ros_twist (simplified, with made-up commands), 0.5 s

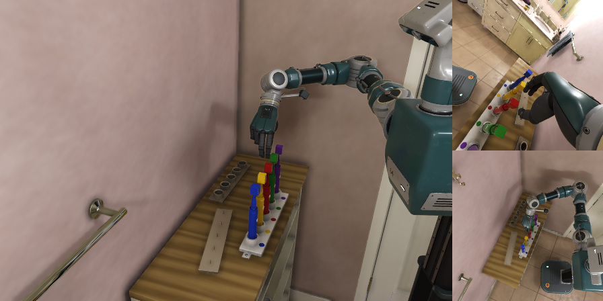R 384 -298 1139, 0 1 -100, 30 96 1, 38, tips 15 20 125, 24 73 125, 6 73 126, -10 41 59, -22 41 53. Base. Camera 489 792 1703, 2 -89 -46, -100 -3 1

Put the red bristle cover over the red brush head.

twist: {linear: {x: 0.028, y: -0.010, z: 0.082}, angular: {x: -0.01, y: 0.01, z: 0.00}}
gripper: {position: 0.050}
thumb: {thumb_x: 0.000, thumb_y: 0.000, thumb_z: 0.000}
index: {index_x: 0.000, index_y: 0.003, index_z: 0.000}
middle: {middle_x: 0.000, middle_y: 0.002, middle_z: 0.000}
ring: {ring_x: 0.000, ring_y: 0.001, ring_z: 0.008}
little: {little_x: 0.000, little_y: -0.001, little_z: 0.006}
cmd_vel: {linear: {x: 0.000, y: 0.000}, angular: {z: 0.000}}
